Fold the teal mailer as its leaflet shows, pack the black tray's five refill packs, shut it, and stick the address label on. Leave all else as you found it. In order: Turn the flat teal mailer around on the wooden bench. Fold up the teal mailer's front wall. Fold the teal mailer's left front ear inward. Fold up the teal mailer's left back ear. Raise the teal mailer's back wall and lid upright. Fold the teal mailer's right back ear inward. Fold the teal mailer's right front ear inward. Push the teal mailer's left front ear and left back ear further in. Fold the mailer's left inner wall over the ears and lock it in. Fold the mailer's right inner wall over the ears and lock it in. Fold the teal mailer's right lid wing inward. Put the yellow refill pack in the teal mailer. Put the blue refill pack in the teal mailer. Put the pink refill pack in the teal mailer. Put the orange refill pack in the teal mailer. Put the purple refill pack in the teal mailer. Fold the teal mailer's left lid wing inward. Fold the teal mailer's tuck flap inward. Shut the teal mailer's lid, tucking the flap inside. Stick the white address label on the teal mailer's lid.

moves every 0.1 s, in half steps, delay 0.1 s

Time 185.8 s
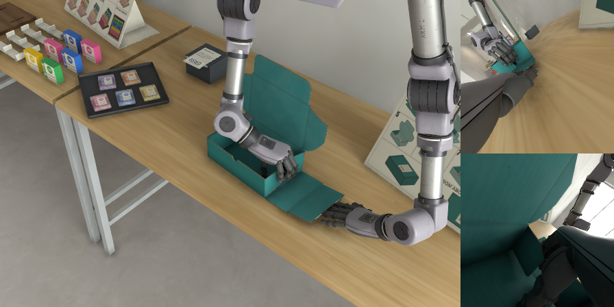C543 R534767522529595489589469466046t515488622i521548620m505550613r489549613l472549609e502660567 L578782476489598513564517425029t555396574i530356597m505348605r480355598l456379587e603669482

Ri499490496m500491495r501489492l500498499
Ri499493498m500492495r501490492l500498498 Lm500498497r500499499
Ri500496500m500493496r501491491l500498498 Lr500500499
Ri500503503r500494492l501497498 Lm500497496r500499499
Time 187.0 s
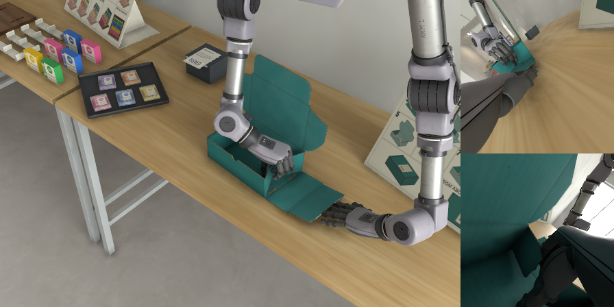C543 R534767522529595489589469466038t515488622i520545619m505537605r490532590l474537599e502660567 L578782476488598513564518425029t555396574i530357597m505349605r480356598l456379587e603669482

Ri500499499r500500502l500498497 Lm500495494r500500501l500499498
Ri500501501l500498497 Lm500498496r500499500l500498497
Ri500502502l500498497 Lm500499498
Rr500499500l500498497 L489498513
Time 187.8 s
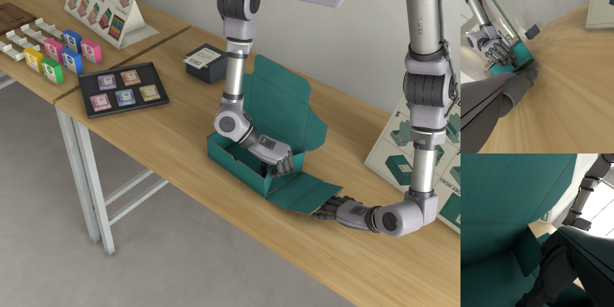C543 R534767522529595489589469466039t515488622i520546620m505537605r490532592l475533591e502660567 L570780486489599513564517425030t555396574i530357597m505347602r480356597l456379587e602669491

Rl500499496 L461466541495500496500m500500501
Rl500499496 L467458536494500495500m500499499
Ri500499499l500499496 L474458529494500495500
Rl500499496 L481468519495500496500
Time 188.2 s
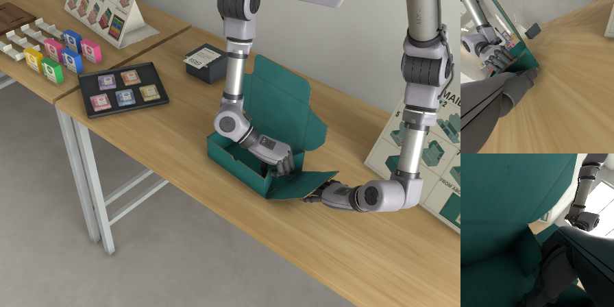C543 R534767522529595489589469466038t515488622i520545619m505537605r490532592l475532586e502660567 L564773492493599508565511424029t555396574i530357597m505348603r480356597l456379587e605664506

Ri500500499l500498495 L492484509m500498497
Ri500501500l500498495 L497496502m500497496
Rl500498495
Ri500501501l500499496 Lm500496495
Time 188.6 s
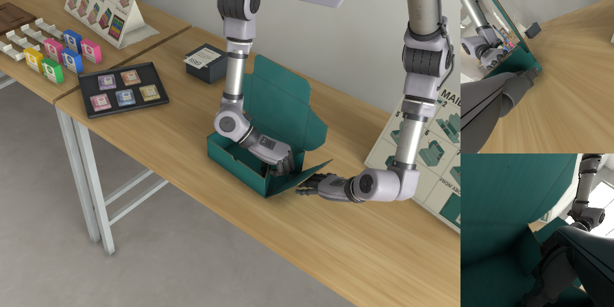C543 R534767522529595489589469466039t515488622i520545619m505537605r490532592l475530580e502660567 L563771493494600507565509424029t555396574i530357597m505348603r480356597l456379587e605663508

Ri500500501l500501497
Rl500502500
Rl500502503 Lm500496496
Rl500502505
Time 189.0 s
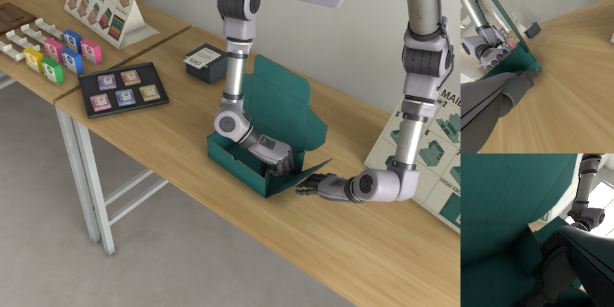C543 R534767522529595489589469466039t515488622i520546620m505537605r490532592l475531579e502660567 L563771493494600507565509424030t555396574i530357597m505347602r480356597l456379587e605663508

Ri500499499l500501504 Lm500497497l500499498
Rl500500503 Ll500498497
Ri500499499l500498501
Rl501497499 L498498501
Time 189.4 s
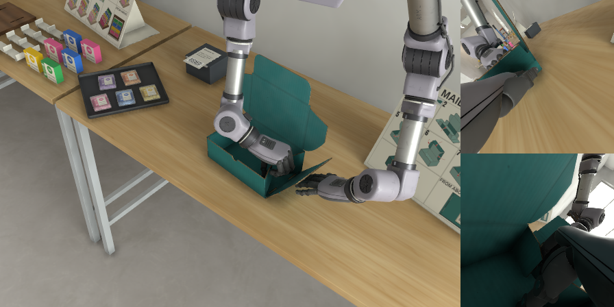C543 R534767522529595489589469466038t515488622i520545619m505537605r490532592l475532584e502660567 L563771493494600507565509424030t555396574i530357597m505347602r480356597l456379587e605663508

Rl501496496 L490488510500500500500
Rl501497493 L481476521498500497500
R498508504l500499495 L476476528498500497500m500497496
Ri500500501l500502498 L478482524
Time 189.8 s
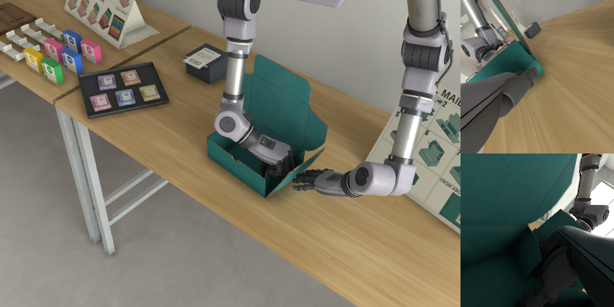C543 R534767522529595489589469466039t515487622i520545619m505537605r490532592l475528578e502660567 L560767496496600505565507424030t555396574i530357597m505347603r480356597l456379587e605661513

Ri500501501l499504501 L486490515500500500500
Rm500501500r500501501l499503503 L493496508m500494493
Rr500502502l500501503 Lm500493492
Rm500503501r500503503l500499503 Lm500492491
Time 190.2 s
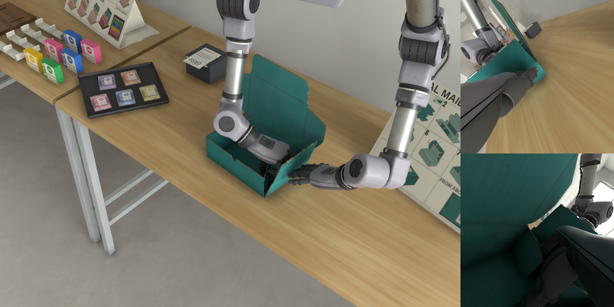C543 R534767522529595489589468466040t516486622i520546620m505537604r490531591l475532580e501660567 L559766498496600505565506424028t555396574i530357597m505351606r480356597l456379587e604660515

Lm500492490
L497502502m500491489
L507508492501500502500
L520518480502500503500m500489487
Rm500498500r500498498l500500498 L528530470505500504500m500491489
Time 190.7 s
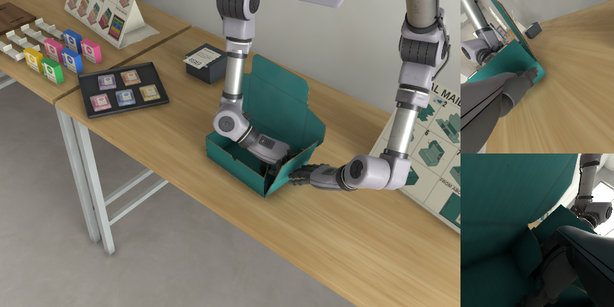C543 R534767522529595489589468466042t516486622i520546620m505539605r490533594l475531582e501660567 L560767497496600505564507424030t555396574i530357597m505347602r480356597l456379587e605661512

Rr500498498l500500497 L528540470508500507500m500495493
Rm500499499l500500497 L523540473506500505500m500497495
L519532481504500502500m500497496
Rl500499500 L510520490m500499499l500499498
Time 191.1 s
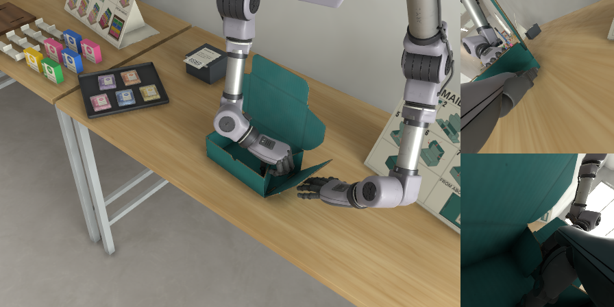C543 R534767522529595489589469466041t516485622i520546620m505537605r490532592l475531579e501660567 L565775491492599510564513424033t555396574i530357597m505340593r480356597l456379587e603666501

Rl500499502 Lm500505507l500498497
Lm500506509
Ri500499499l500499503 L500500500m500506507
Rl500500503 Lm500504504
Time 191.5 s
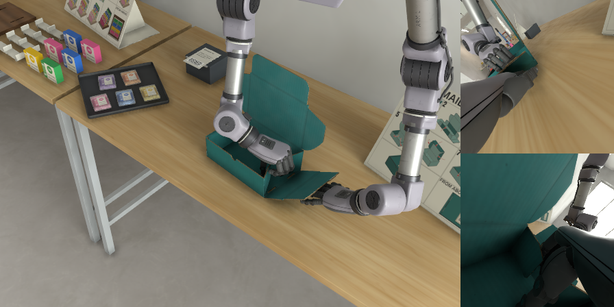C543 R534767522529595489589469466041t516485622i520546620m505538605r490532592l475530581e501660567 L566777490492599510564513424031t555396574i530357597m505344599r480356597l456379587e603666500

Ri500498498l500501501 Lm500502502
Ri500498499l500502499
L498502501
Rl500501497
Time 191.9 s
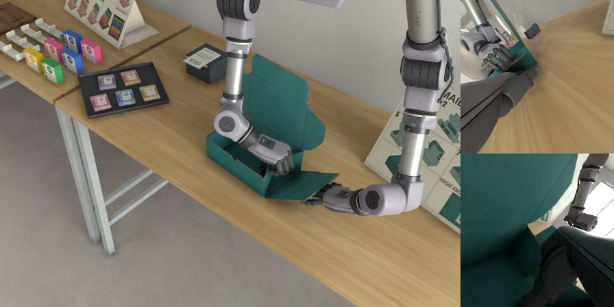C543 R534767522529595489589469466041t516485622i520544619m505538605r490532592l475532582e501660567 L566777490492599510564513424030t555396574i530357597m505347602r480356597l456379587e603666500

Ri500500501l500499498
Ri500501502l500498498
Rl501497499
Ri500501500
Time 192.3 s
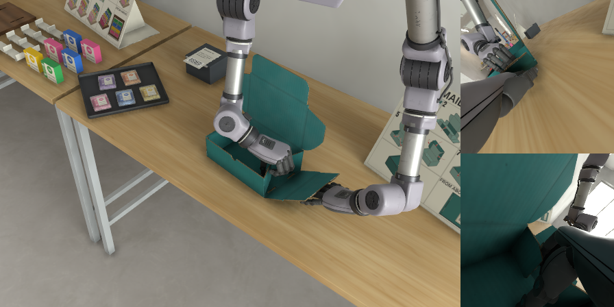C543 R534767522529595489589469466041t516485622i520545620m505538605r490532592l475531580e501660567 L566777490492599510564513424030t555396574i530357597m505347602r480356597l456379587e603666500

Ri500500499l500498500
Rl500500501
Rl500502502
R500502500l500502501
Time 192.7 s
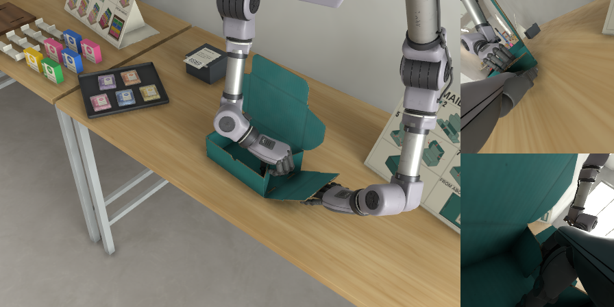C543 R534767522529595489589469466041t516485622i520546620m505538605r490532592l475530581e501660567 L566777490492599510564513424030t555396574i530357597m505347602r480356597l456379587e603666500

R500476500l500500499
R500446503t500499500
R491428512499502498500i500501500m500501500r500501500l500499499
R477426522500504500500t499498499i500502500r500501501 Ll500499498
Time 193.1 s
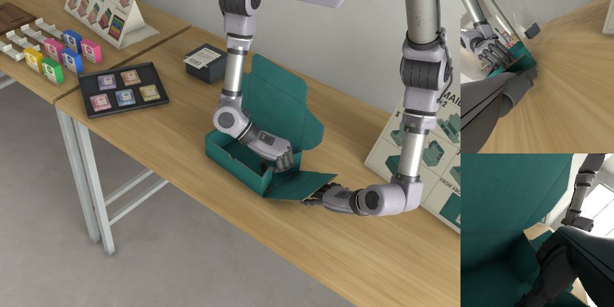C543 R533757523530595488588467466042t517485622i520546620m505538605r490532592l475530580e504654574 L566777490492599510564513424030t555396574i530357597m505347602r480356597l456379587e603666500

R457444539502510503500m500502501r500502501l500501501 Ll500498497
R440458557503514508500t499500500i501513503m500516511r499513514l497515518
R430468566505514511500t499501501i502521505m500523514r498530523l494531526
R429476562507514512500t499502501i502525504m500534515r497536522l492538523
